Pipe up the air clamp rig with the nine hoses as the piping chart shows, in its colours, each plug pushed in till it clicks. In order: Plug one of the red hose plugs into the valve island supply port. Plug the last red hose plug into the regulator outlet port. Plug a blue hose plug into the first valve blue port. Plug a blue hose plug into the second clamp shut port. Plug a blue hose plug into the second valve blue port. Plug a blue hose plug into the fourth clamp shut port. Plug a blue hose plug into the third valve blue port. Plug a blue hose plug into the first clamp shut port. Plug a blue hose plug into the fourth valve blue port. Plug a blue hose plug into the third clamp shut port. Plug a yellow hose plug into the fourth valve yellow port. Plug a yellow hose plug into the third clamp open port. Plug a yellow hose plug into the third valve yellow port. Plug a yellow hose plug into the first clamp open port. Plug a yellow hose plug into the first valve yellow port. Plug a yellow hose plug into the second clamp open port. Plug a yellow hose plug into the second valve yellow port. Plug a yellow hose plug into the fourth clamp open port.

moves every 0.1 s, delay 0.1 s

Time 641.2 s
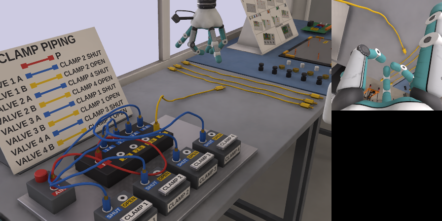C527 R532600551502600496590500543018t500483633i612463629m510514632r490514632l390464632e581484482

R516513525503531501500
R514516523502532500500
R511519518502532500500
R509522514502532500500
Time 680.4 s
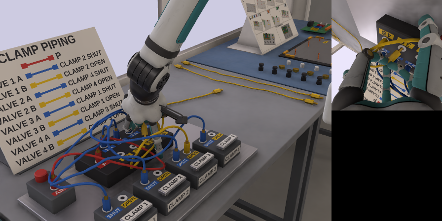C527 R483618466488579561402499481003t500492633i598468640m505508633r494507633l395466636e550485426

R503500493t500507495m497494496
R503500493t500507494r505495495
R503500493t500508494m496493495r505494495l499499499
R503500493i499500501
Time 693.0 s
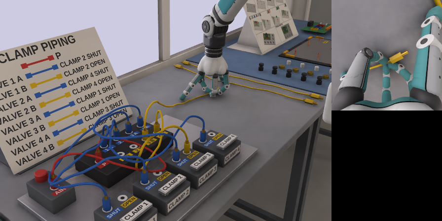C527 R538641559500600501566501425003t500491633i607465635m507508633r494506633l392465634e578509495

R501498498i495502504l506502505
R501495498i495502504l506502505
R501491498i495501503l506502504
R501489499t500510492i497501502m495492493r506493493l506502504
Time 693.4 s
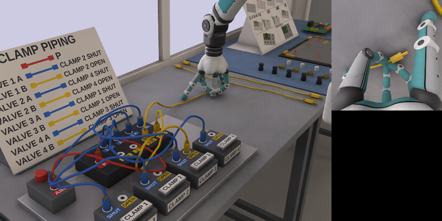C527 R538639558500600501566501425002t500492633i601468640m505508633r495507633l398467639e578507494

R501488500t500507495m496495496r504495496l506502504
R501488499t500506496m497496497r503496496l507502504
R501490499
R500493500r504496496
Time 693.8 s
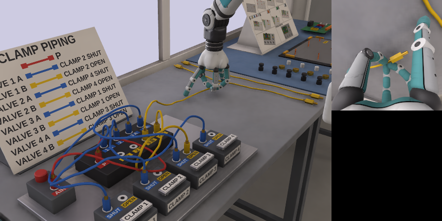C527 R538634558500600501566501425002t500491633i597469642m506508633r494507633l406469643e579504493

Rm497495496l503501502
Rl503501502
R501499499l503501501
Rl501500500
hold
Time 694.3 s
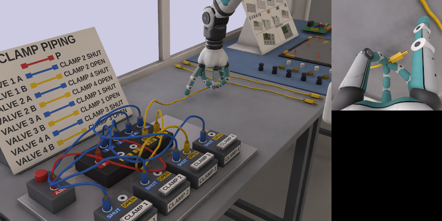C527 R538634558500600500566501425003t500491633i597469642m506508633r494507634l410470645e579503493

Rl501501500
R500497498
R498489493499499500500
R494479487499498500500
R490466481499496501500
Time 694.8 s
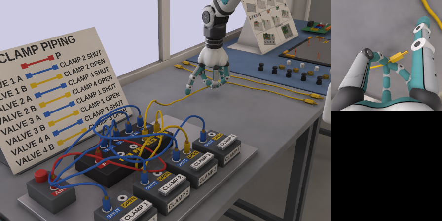C527 R537631556500600500567500426003t500491633i597469642m506508633r494507634l411471645e578499491

R488457475499494501500
R487454472498494501500t500507495m496495496r504495495
R487455471498496502500t500508494m496494495r505494494
R490457468497496502500t500509493m495493494
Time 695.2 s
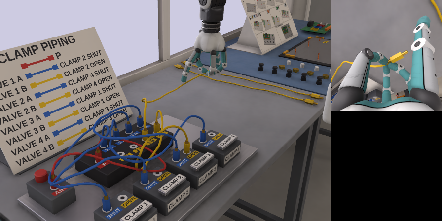C527 R531613545498600498572500431002t500492633i597469642m506508633r494507634l411471645e580484481

R495459463496496502500t500510492m494492493r506492493
R500464458496495503500t500510491m494491492r507492492
R505469455495495504500t500511490r507491491
R508473452494495504500
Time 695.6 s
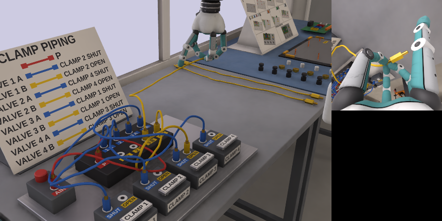C527 R529596528494600493577500436002t500492633i597469642m506508633r494507633l411471645e585469468

R510476451494495504500
R511477451494495504500m493491492
R511476451493495504500
R511476451493496504500
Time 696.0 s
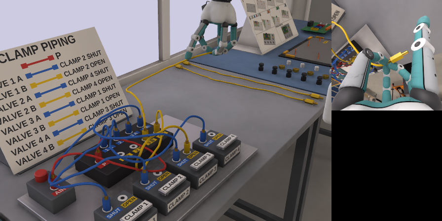C527 R533585506489598485582501442002t500492633i597469642m506508633r494507633l411471645e594458455

R511476451494496504500
R511476451494495503500
R511477451493495503500
R509477451493495503500
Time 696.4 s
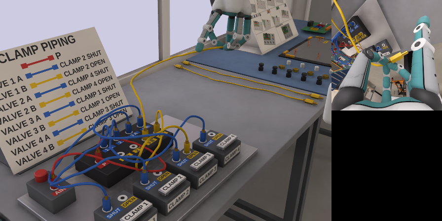C527 R538575485485596476585500448002t500492633i597469642m506508633r494507633l411471645e605451441

R507478450493495503500
R502482449493495503500
R496486448493494504500
R489491448492494504500
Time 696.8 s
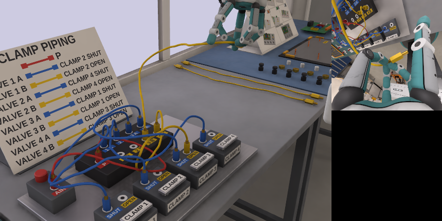C527 R540566462482592466589500455002t500492633i597469642m506508633r494507633l411471645e614448429

R484496449492495503500
R481498450493495502500
R479499450493495503500
R478500450493496503500
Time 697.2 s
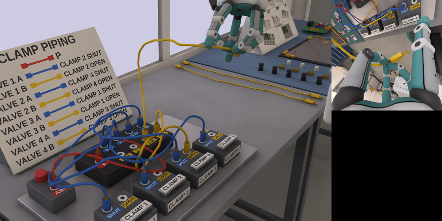C527 R532564438482588456593500462002t500492633i597469642m506508633r494507633l411471645e614448427

R476501452493496503500
R471502455492495503500
R467504460492496504500
R464506467495500508500
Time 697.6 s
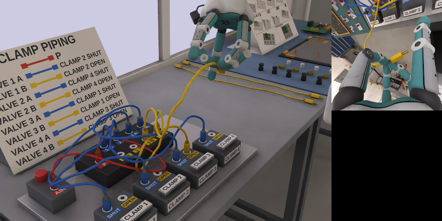C527 R521565417483582446595500469002t500492633i597469642m506508633r494507633l411471645e605449428

R463507474497505513500
R464507479498508517500
R464507482499510519500
R462509483498510517500
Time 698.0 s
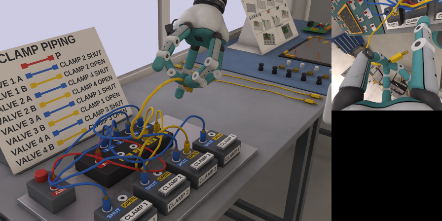C527 R504568405463575444591517462002t500492633i597469642m506508633r494507633l411471645e598451427

R457511482497508514500
R453515481496505511500
R455522481495502507500
R464530485495501505500
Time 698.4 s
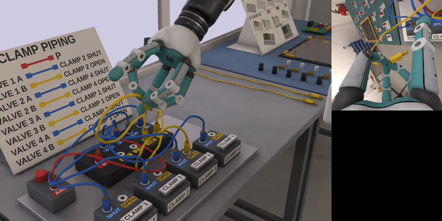C527 R484574396446564445583530453002t500492633i597469642m506508633r494507633l411471645e581457426

R477539491
R488543495498500502500
R496544498
R500544500
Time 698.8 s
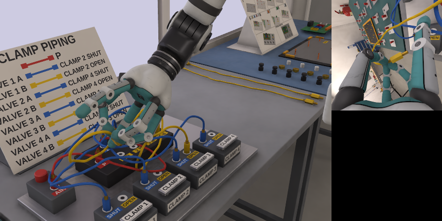C527 R475591392444559442582531452002t500492633i597469642m506508633r494507633l411471645e564470426

R502544501
R501538501t500508493m495493494r505494494
R502529501t500505496m497496497r504496496
R502519500
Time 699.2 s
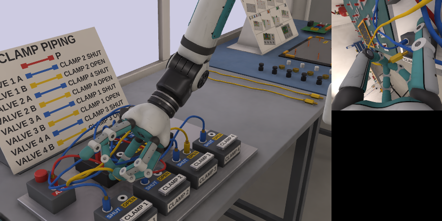C527 R474609392444559442582531452002t500492633i597469642m506508633r494507633l411471645e553481426

R502512500
R502506500
hold
hold
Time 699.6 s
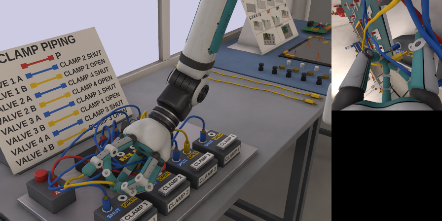C527 R475614392444559442582531452002t500492633i597469642m506508633r494507633l411471645e551483426

R501499500
hold
R501501502
R500505506500500501500
R500507506
R500506500t500507495m496495496
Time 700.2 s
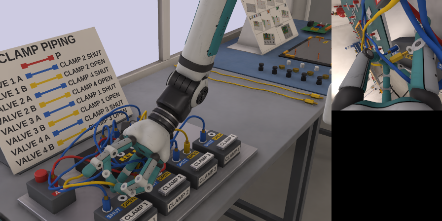C527 R474616394443559442582532452002t500492633i597469642m506508633r494507633l411471645e550485427

R501504496t500506495
R502504495
R502504496
R502502499
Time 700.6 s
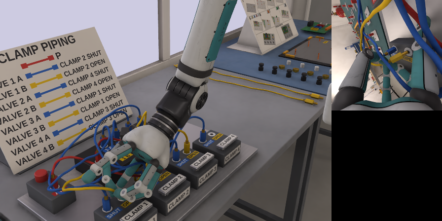C527 R474619392443559443582532452002t500492633i597469642m506508633r494507633l411471645e548487426

R502501501t500507494r505495495
R502502503t500508494m495494495r505494495
R502501504t500509493m495493494r506493494
R502498506t500510492m494492493r506492493
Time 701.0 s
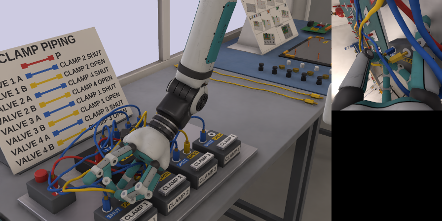C527 R474619393443559442582532452002t500492633i597469642m505508633r494507633l411471645e548487427

R503497508t500511491r507492492
R504497508t500511490m494491492r507491491
R504498509
R503499509502500499500m494491492
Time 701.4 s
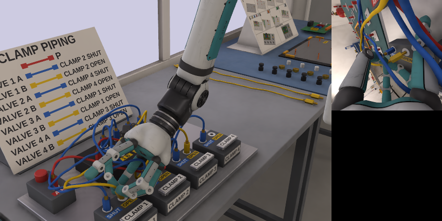C527 R475617395443559442582532452001t500492633i597469642m505508632r494507633l411471645e549486429

R503500509503499498500
R503500509504497497500
R503500509505495494500t500510492r507492493
R503501509505494492500t500511491r507492492
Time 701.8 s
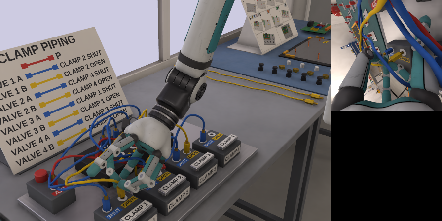C527 R476617398449565443585530458001t500492633i597469642m505508632r494507633l411471645e551484430

R502501508504495494500
R502501505502498497500t500510492m495492493r506493493l499499500
R502501502t500507494i504499497m497494495r505495495l497499499
Rt500504497i506498496m498496497r503497497l494498497
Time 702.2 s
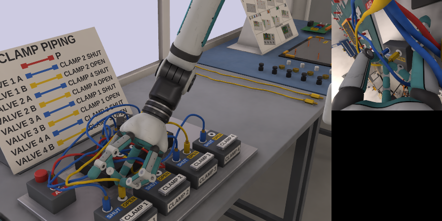C527 R476617399456569443589526463001t500492633i597469642m504508633r494506633l410471645e551484430

Ri508497494l491497495
Ri509497493l490497494
Rl492497495
Rr505497497
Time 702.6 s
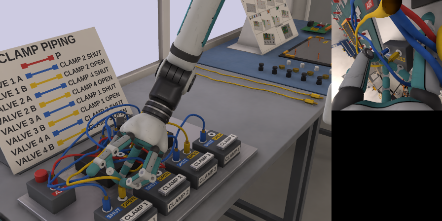C527 R476618399456569443589526463002t500492633i602467638m504508633r493506633l400468639e551484430

R501501502t500506496m498495497r505496496
R501504501i504499497m498494496l500500501
R502506501i503499497l502501501
R502507501t500505497i503499497m499495498r505497497l502501501
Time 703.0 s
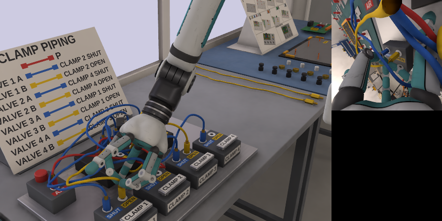C527 R476618399455569443589527463002t500492633i603466637m504508632r493506633l398467638e551484430

R502509501t500505496m498495497l499500499
R502510501t500506496r505496496l499500500
R501508501i504499497m498494496r506496496l501500500
R502508501t500507495r506496496l503501502
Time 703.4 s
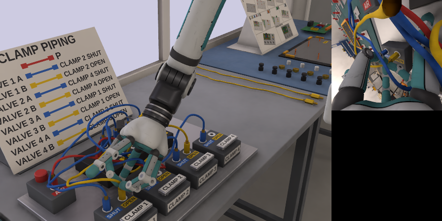C527 R476619399455569443589527463002t500492632i601467639m504508632r493506632l399467639e550485430

Rt500508495i504499497m498494496l502500501
Ri503499498r507495495l502501501
Rt500509494i502500499m497493495l503501502
R502505501
R501500500t500510493i500501500r508494494l503501502
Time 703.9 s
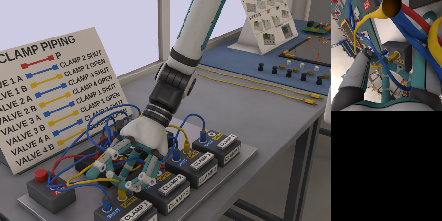C527 R476620399455569443589527463001t500492632i603467638m504508632r493505632l403468641e550485430

R501497500t500508494i501500499r507496495l501500500
Rt500501497i504499497m501498497r503501497l493498495
Rt500494500i511496491m505503500r499506500l487496491
Rt500491500m506505500r497508500l487496491
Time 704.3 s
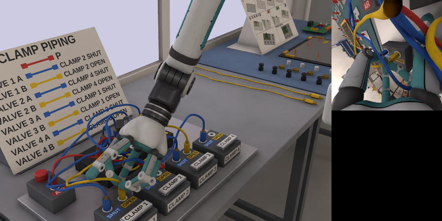C527 R476619399456570444589526463004t500490631i604466637m505509631r492507632l398467638e550485430

Rt500491501i508497492m506505501r497508501l490497492
Rt500493501i506498494m504504501r498504501l493498494
Rt500496501i506498493m502502501
Rt500499500i507498493l498499498
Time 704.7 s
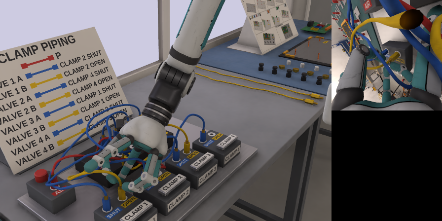C527 R476619399456570444589526463019t500481633i610464632m510514632r490514633l388464630e550484430

Rt500502500i508498492
Ri508498491m501501501
hold
hold
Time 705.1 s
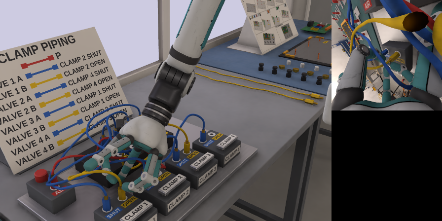C527 R476619399456570444589526463018t500483633i614463628m510514632r490514633l388463629e550484430

R504489502i503499495m501501502
R508479505i503499495
R512473509i503499495m500499500
R515471511t500498500i503499495m500501499r499501500
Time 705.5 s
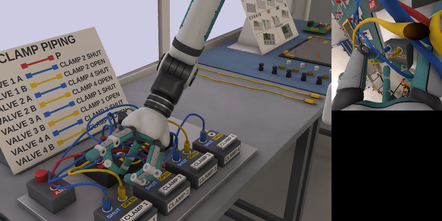C527 R479612401455570444589527463019t500483633i613463628m511515634r490514633l388463629e555478431

R517467513t500495500i504499494m502503499r497504500
R518462514t500491500i505499492m505507500r495507500
R515455511500498499500t500491500i506499491m506508500r494508500
R510451507500496497500i507498490r496506500
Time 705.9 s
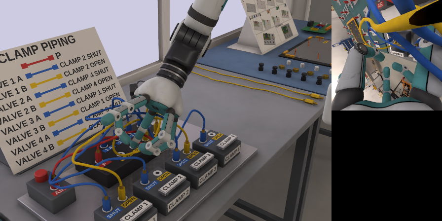C527 R485595407456570443589526463033t500475633i614463628m514520633r486519633l388463629e568466433

R505459504501491492500i507498490m502503500
R502471502502487488500i506498490
R501477502502485487500i505498491
R501472502504482487500i505498491
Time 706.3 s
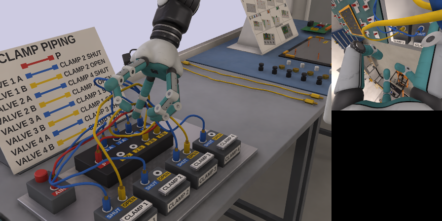C527 R487581408477576439597513480040t500472633i618462624m516523633r484523633l387463629e574462432

R502464502508479487500i504498492
R509463509511476491500i504498493
R519469518512472497500i503498493
R528481528510470500500i503499494
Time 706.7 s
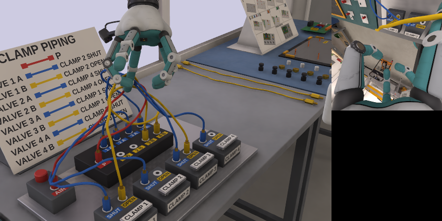C527 R492567413507586449599501516040t500472633i619461623m516523633r484523633l387463629e575462431

R535494536508469501500i501499496
R538504540505469502500i500500497
R538508539504469502500i500500498
R539508539504469502500t500504500i497502503m498497500r502497500
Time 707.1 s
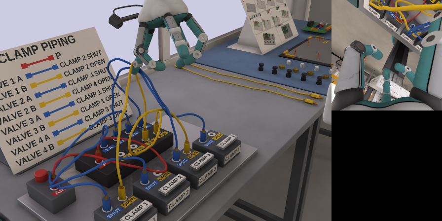C527 R508567430525590465581501558040t500472633i616462625m516523633r484523633l387463629e579459433

R539509539504470503500t500508500i497502503m496494500r504494500
R539509539503470503500t500510500i498501502m494492500r506491500
R540509540503470503500t500501499i500501500m499498499r501498499l501500501
R539509540503470504500t500505497i499500500m497495497r503495497l504501504
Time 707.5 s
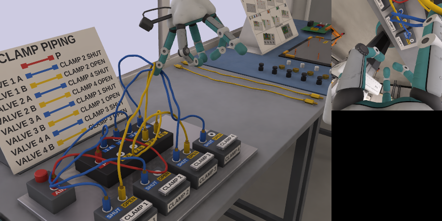C527 R524571448532593482547501588024t500480632i610464632m512516633r488516633l388463629e586456434

R539508539502470504500t500502500i503499497m499498500r501498500l499500500
R539509539501470504500t500501500i504499497m499499500r501499500l499500500
R539511539501470504500t500503498i502500498m497496498r503496498l501501501
R539512538501470504500t500501501i503499497m499499501r501499501l499500499
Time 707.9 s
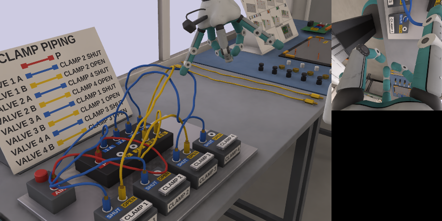C527 R541576467530595498504501600020t500482631i611464631m511515632r489514632l388464630e595452435

R539513538501470504500t500503499i500500499m498498499r502498499l501500501
R538514538500470504500t500499502i502499498m500501502r500501502l498499498
R537515538499470504500t500499501
R538516538499470504500
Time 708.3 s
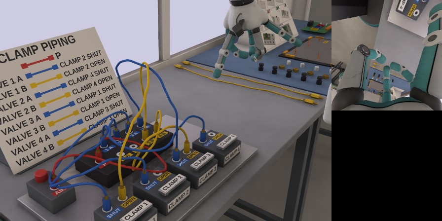C527 R557582484522597509459501591018t500483632i612463629m510514632r490513632l388463630e603450436

R538515538499470504500
R538515537498471504500
R537515537497472503500
R535515536498472502500
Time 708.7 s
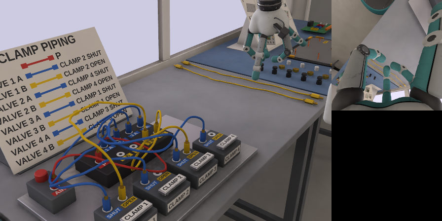C527 R572589501511599512424500565018t500483632i613463629m510514633r490514633l388464630e608450441

R533514533498474502500
R532513532497475502500
R532513533497475502500
R533513533497475501500
